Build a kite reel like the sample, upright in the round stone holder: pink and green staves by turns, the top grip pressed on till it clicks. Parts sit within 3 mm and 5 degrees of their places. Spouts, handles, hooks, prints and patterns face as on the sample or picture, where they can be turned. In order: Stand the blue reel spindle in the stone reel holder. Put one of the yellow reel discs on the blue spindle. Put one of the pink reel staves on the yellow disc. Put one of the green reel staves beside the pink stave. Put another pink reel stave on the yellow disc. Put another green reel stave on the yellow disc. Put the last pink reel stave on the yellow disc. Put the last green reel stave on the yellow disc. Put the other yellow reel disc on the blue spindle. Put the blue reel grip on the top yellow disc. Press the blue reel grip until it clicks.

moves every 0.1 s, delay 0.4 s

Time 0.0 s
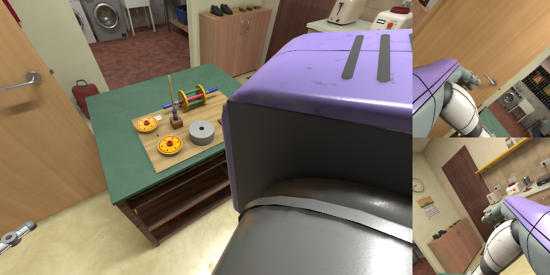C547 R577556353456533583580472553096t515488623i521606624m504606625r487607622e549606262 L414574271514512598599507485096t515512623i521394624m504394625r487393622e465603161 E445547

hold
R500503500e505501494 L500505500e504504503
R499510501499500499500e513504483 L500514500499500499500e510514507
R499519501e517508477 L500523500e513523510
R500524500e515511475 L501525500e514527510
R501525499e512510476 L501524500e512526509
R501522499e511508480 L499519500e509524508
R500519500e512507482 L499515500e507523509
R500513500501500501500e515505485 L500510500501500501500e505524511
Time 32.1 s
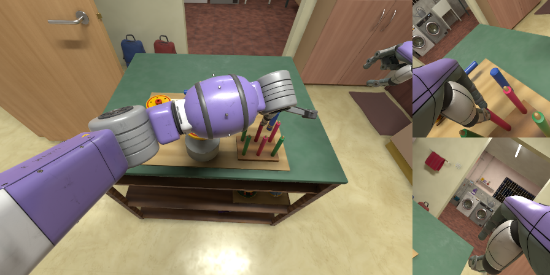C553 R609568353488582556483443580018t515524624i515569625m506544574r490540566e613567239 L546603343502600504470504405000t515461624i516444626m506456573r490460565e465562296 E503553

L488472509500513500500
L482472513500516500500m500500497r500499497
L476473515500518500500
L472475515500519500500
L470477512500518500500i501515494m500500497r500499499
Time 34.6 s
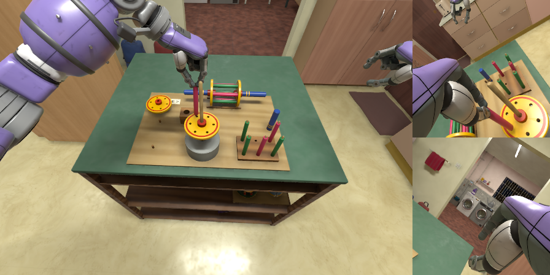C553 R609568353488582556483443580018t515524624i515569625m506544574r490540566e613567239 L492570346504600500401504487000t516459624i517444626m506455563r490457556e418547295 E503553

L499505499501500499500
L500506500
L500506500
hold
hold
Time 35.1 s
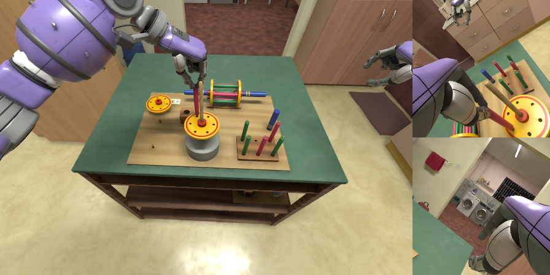C553 R609568353488582556483443580018t515524624i515569625m506544574r490540566e613567239 L492571346507600505401508487000t516459624i517444626m506455563r490457556e416549294 E503553

hold
L499504504497500500500
L498507507493500500500
L498508508492500500500
L498509506493500500500
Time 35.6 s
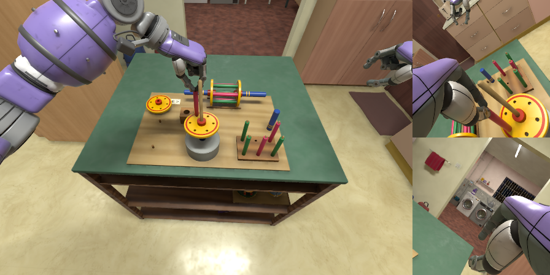C553 R609568353488582556483443580018t515524624i515569625m506544574r490540566e613567239 L492573345508600505401508487000t516459624i517444626m506455563r490457556e416550293 E503553

L498510503e503499502
L498511501
hold
Lt501486495
hold
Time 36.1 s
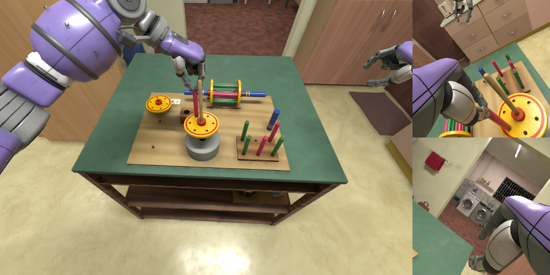C553 R609568353488582556483443580018t515524624i515569625m506544574r490540566e613567239 L491575348509600495401508486000t516459624i517444626m506455563r490457556e420550295 E503553

hold
L500508500t501489496i501511496
L500505500t500496499i500504499
L500502499t500501500i500499500
L501498499
L501490499t501502500i501498500
L502481499t501502500i500498500
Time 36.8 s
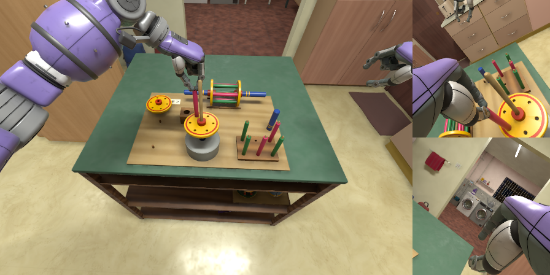C553 R609568353488582556483443580018t515524624i515569625m506544574r490540566e613567239 L491575349509599495401508486000t515459624i517444625m506455563r490457556e420549295 E503553

L507479499500495500500t500506500i499496500m500500502r500501502
L514483500500490501500i499498500m500499504r500502505
L524495502501486501500t499505500m500501506r500501505
L532507503501484501500i499500500m500503506r500501505
L535515502501483501500m500502506r500501505
